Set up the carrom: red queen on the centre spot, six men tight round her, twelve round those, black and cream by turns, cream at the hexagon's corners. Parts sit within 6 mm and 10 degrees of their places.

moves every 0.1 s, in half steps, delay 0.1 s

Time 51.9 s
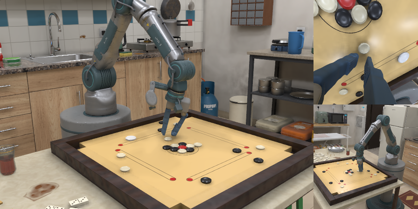C516 R504615545476596513403475507021e469489587

R497500476
R496498466
R494498458498490500500
R492500456498484500500
R493498459500486500500
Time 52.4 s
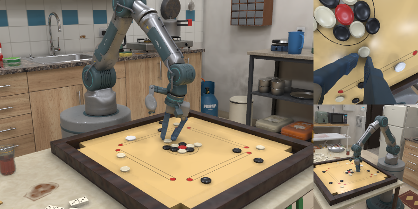C516 R503616537476596512403476502021e470491582

R495496471
R498496484
R499498492
hold
hold
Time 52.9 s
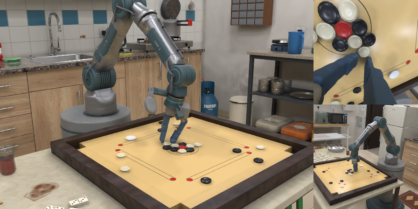C516 R503616531476596511403476498021e470493579

hold
R499480504
R499464508498498500500
R495462524498492500500
R488476545500484500500
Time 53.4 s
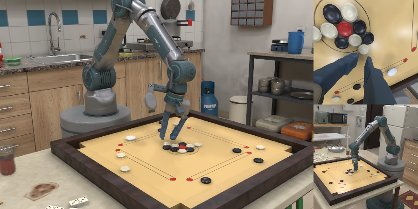C516 R503612532476596510403476498021e469492581

R483486570500472500500
R478494594500462500500
R473496611500456500500
R472496613502454501500
R473496601502460501500
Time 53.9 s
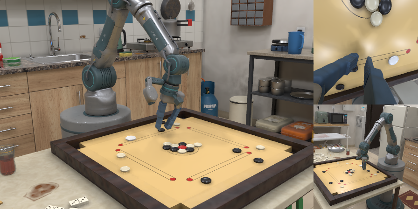C516 R497610553474596502408476469021e464483595

R477498583502468501500
R486498557500478500500
R492498533500486500500
R496498515
hold
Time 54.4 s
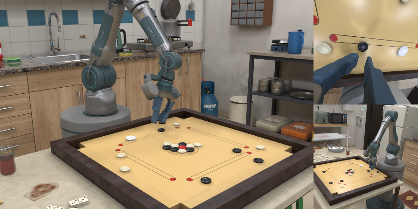C516 R493610569474596496417475450021e458477607

hold
hold
R499520502500502500500
R499538502500504500500
R502536497
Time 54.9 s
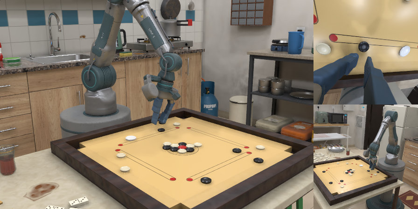C516 R493612569473596496417475450021e459478606

R506514489
R513500477501502498500
R519498465500504500500
R529498452500510500500
R533498445500516500500
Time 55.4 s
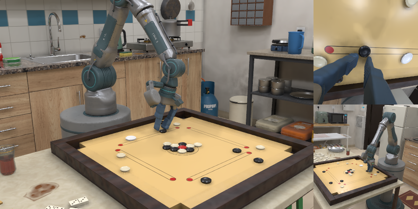C516 R497616563473596498416475452021e464481601

R534498441498522499500
R534498441498528499500
R533498441498536499500
R532498440500542500500
R528500442500546500500
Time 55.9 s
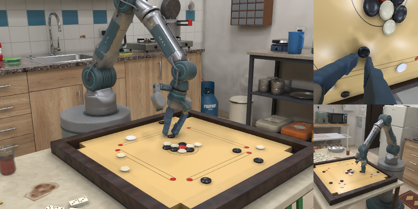C516 R506616548474596504406476475021e470487591

R522500444498546499500
R511498455498534500500
R506496466498520500500
R500498480
R499498488
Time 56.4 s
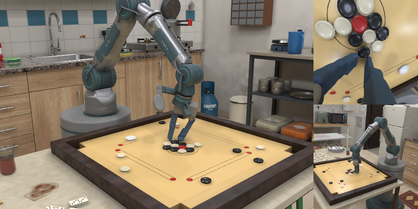C516 R510616536476596512403475504021e473494581

R498498496500500500500
R500498500
hold
hold
hold
R498480506
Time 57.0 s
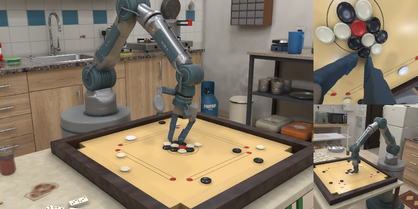C516 R510616535476596512403475504021e474495580

R497464512
R498462526500506500500
R497476544500514500500
R494488570500522500500
R491492592500530500500
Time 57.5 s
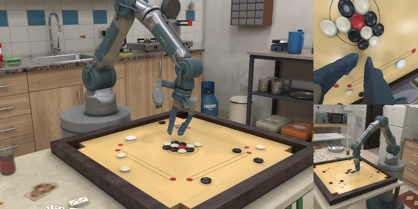C516 R510610539476596513403475508021e471491584

R489496608500536500500
R488498615500538500500
R488498621502538500500
R488496621502540500500
R487496620502540499500
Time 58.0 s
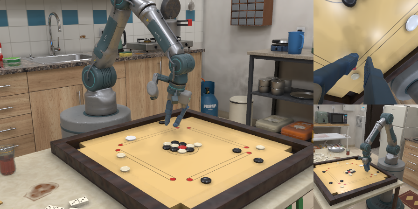C516 R507610566481596519410475536021e466483597

R488498617502538499500
R490498602502534499500
R493498582502528499500
R493496555502518499500
R495496532502510499500
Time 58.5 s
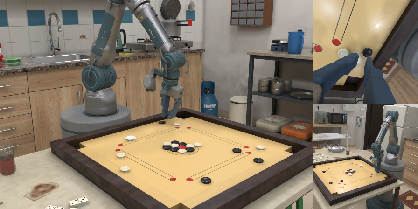C516 R505610592488597523426476562021e458477609

R498498514502506499500
hold
hold
hold
hold
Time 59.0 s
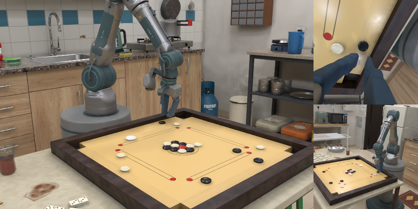C516 R504610597490596524429476566021e457476611

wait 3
R497520500500496500500
R496538498500492500500
R491536494
R488514489500494500500
R478500479500476500500
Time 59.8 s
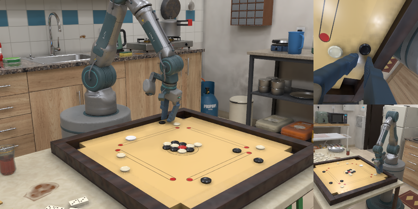C516 R504616596489596524427475563021e461478608

R475498466500454500500
R476498456500440500500
R480500448498434501500
R486498439498432501500
R494498434498432500500
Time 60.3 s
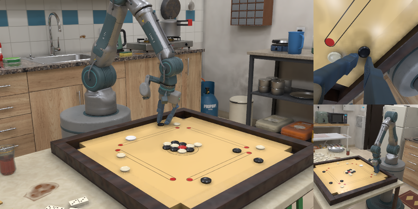C516 R499616587481596519408476530021e462479605

R506498427498436500500
R515500426498442500500
R523500427498450500500
R532498430498460500500
R538498433498470499500
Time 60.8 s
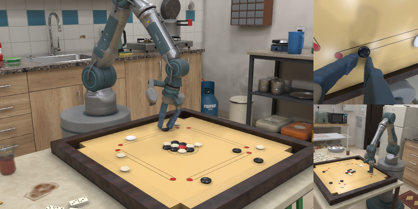C516 R501616568474596506405476479021e467482600

R542498437498480499500
R546498440
R550498443497502501500
R549500442497514501500
R546498443498524499500
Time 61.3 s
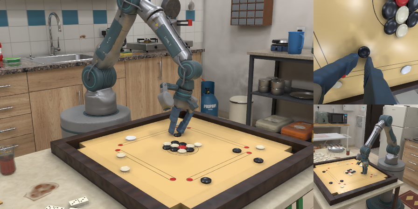C516 R512616552473596502410475465021e474489592

R542498442499532497500
R535498443498536499500
R524498451500532500500
R513498462500522500500
R503498476
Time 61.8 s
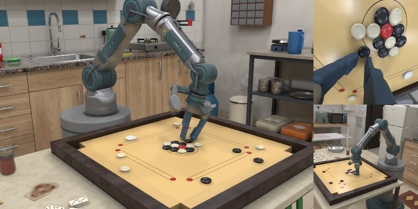C516 R522616537474596509404475490021e480499582

R501498486
hold
hold
hold
hold
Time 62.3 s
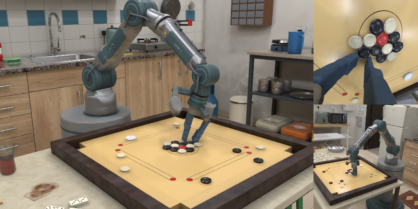C516 R523616533475596510403475494021e481501579

hold
R499496504
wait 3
R499480506
R497466514
R494462531
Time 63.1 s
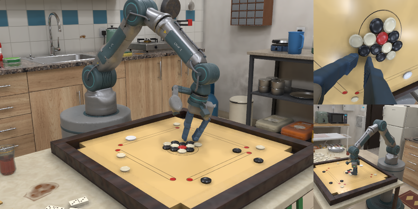C516 R523614534475596509403475494021e481500580

R489476549
R486486577
R482494600
R478496620500498500500
R474496629
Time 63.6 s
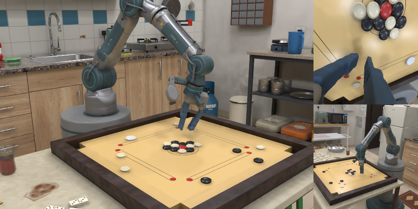C516 R520610552475596509403475494021e476491589

R475496634
R475498632
R478498614502498500500
R482498592
R489498563
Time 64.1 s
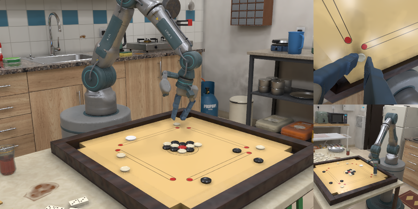C516 R514610583475596508403475492021e470482606

R494498538
R497498516
hold
hold
hold
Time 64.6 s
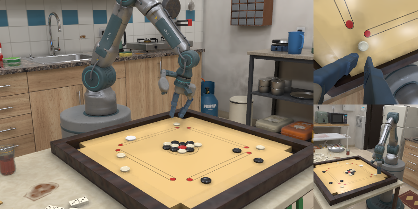C516 R513610589475596509403475492021e468480610

hold
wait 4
R498520500500498500500
R498538498500494500500
R498534491
R499512485
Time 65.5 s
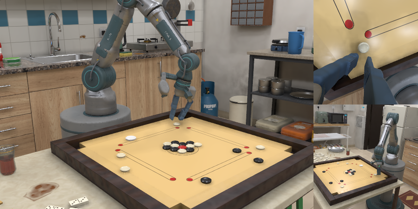C516 R513614589474596509404475490021e471482609

R501500469
R504498456499498498500
R504498437
R506498430500498500500
R506498423
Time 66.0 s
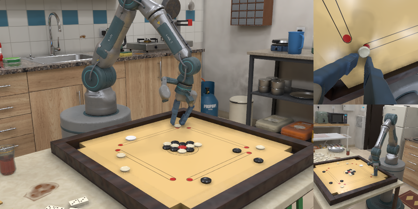C516 R514616580475596508404476488021e473484604

R506498423500502500500
R504498423498504500500
R505498425498508500500
R506498426498510500500
R505498427498512500500
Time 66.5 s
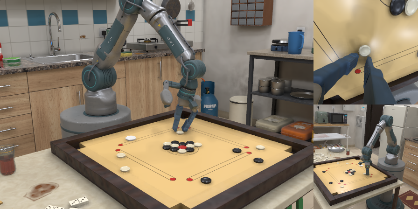C516 R515616560475596509403476491021e475489594

R505498428498514500500
R503498432498514500500
R504498442498512500500
R501498458498508500500
R500498476
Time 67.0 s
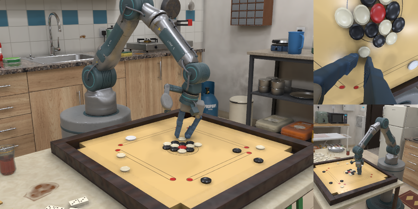C516 R517616542476596512403476502021e477495584

R499498488
hold
hold
hold
R500480504
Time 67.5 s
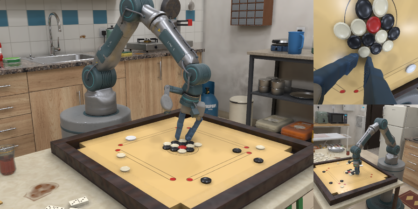C516 R517616538476596512403476504021e477496582

R504464504500502500500
R520462496500514500500
R545476485500530500500
R577490469500550502500
R603496459500566502500
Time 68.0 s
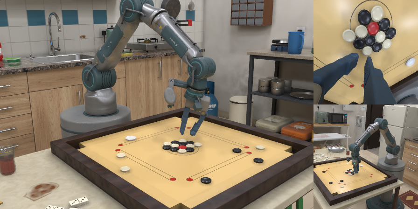C516 R523610536478596515405476517021e477496582

R621500449500578500500
R630498443500586498500
R633498439502588495500
R630498440506586491500
R608498448509574482500
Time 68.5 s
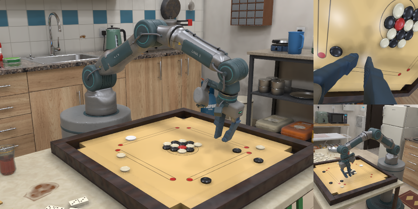C516 R555609522493596527439475575021e491520568

R584496459510560477500
R554492474507540478500
R531494485504524484500
R513496495
R504496500500504496500
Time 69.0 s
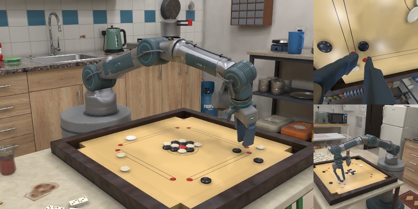C516 R572609514517593531469475592021e494536560

hold
hold
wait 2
R497496503
hold
hold
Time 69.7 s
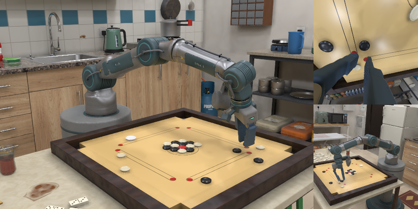C516 R572609514518593531469475592021e494536560

hold
R495520507
R493538508499500502500
R490534504
R483512500497500501500
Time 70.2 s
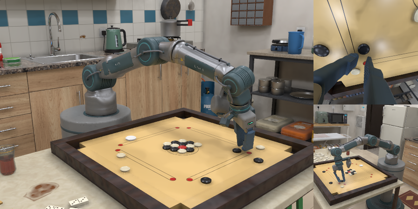C516 R571614514517593531469475592021e494536560

R468500493496502505500
R455496488497504507500
R443498481496510509500
R434500476498516510500
R428498476498524510500
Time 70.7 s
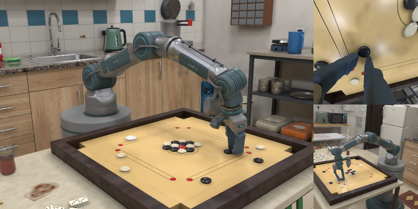C516 R561615511514595528475476594021e491530560

R429498474499530508500
R427496477498538508500
R429496480498546508500
R429496488501552508500
R432498492502552506500
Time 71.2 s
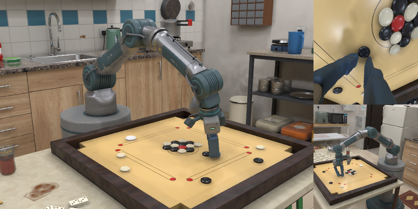C516 R545615505515596524504476597021e481519559

R444498500500540504500
R458496505500526502500
R473496507500512502500
R483498506
hold
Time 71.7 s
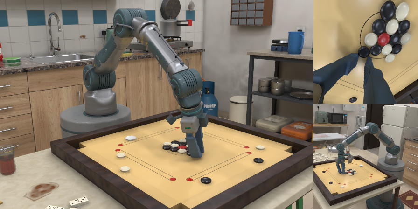C516 R533615504519596519534475591021e473510561

hold
hold
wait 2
R500496500
hold
hold
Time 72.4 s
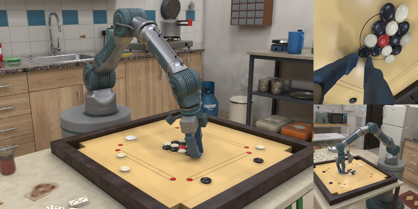C516 R532616504519596519534475591021e472510561

R499496502
hold
R500494502
R502480501
R510466498
R525464492500504500500
R544476485500510498500
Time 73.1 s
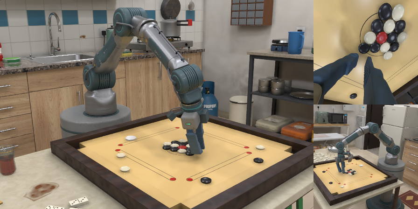C516 R534611504519596519534475591021e472509562

R571488477499516496500
R595492469497522490500
R614496463493524485500
R621494458489528483500
R625492456487528479500
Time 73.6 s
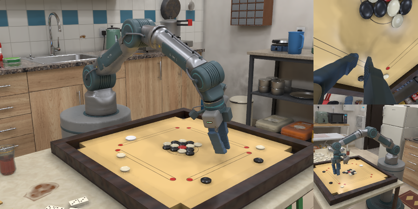C516 R556609496527595513547475584021e480519559

R623492457487528477500
R608494464486524478500
R587494471487520482500
R559492480488514486500
R534494489492508489500
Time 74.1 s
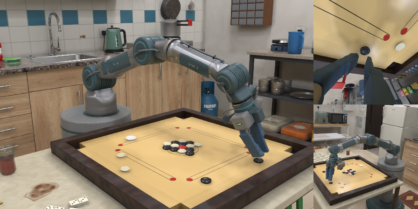C516 R583608486542591497560475576021e491535558

R514494495495504494500
hold
R500498503
R498498504
R498500504
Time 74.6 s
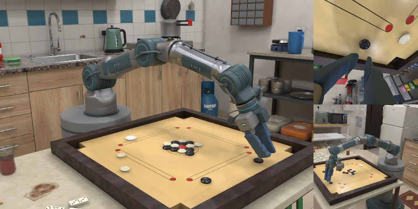C516 R586608485545589493561475575021e492536558

R498518501500504500500
R500536500500506500500
R497532505500506500500
R489512512500500500500
R476496525500490503500
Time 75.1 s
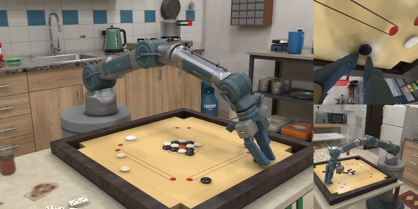C516 R586614485544589492564475573021e493538558

R465498533504478507500
R455498543506470511500
R444500545508466511500
R438500548509470514500
R436502546509474516500
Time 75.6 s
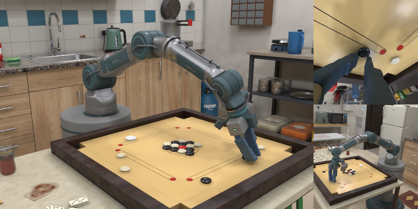C516 R575614494539592505548475584021e489530559

R435500545508480516500
R435502541507486517500
R434500539508492516500
R435500539507498514500
R434498536507504513500
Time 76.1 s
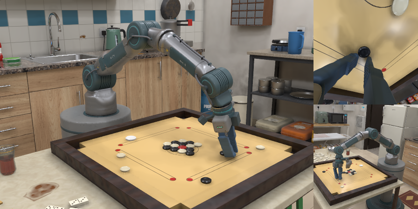C516 R559615504525596515540476588021e485521561

R436496535505510509500
R439496532504514505500
R443496530501516502500
R453496524501514502500
R464498518501508502500
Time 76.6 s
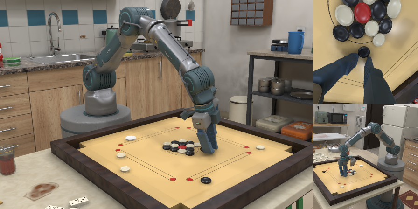C516 R544615512523596515550475583021e477508566

R479498512
R488498508
R494496505
hold
hold
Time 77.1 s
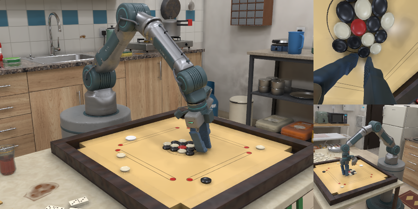C516 R540615514522596515552475582021e475505568

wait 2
R502480499
R508466498
R525462501500496500500
R545476505500490500500
R575488508499480498500
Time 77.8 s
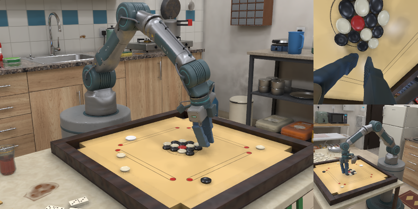C516 R542610514522596515551475582021e475504569

R600494507500474496500
R619496510499470492500
R626496509495468487500
R630494511494466479500
R627494510494466475500
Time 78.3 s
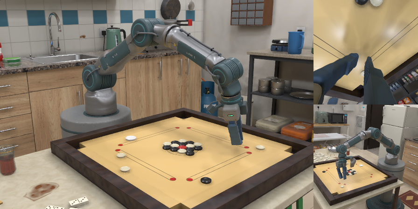C516 R571609516523595519527475593021e489519567

R611494509496470472500
R589494507495476474500
R558494505497486478500
R534494504498492484500
R514494500500496490500
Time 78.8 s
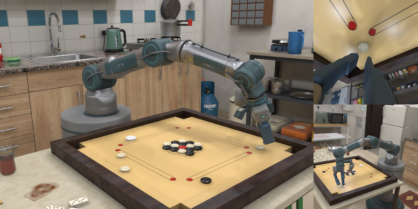C516 R594608517536590523502475597021e499538565

hold
hold
hold
hold
hold
R496498504
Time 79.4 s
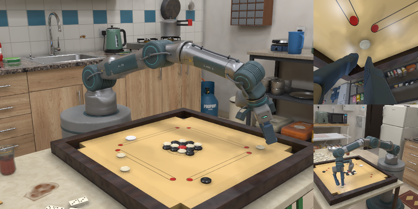C516 R595608517539589523500475597021e499539564

hold
hold
hold
R496520508500496500500
R492538510500492500500
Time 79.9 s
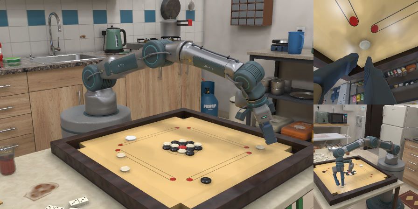C516 R595608517539589523500475597021e499538564

R488536509
R482512505498496500500
R466498504498490502500
R450496500499480508500
R436498494499476512500
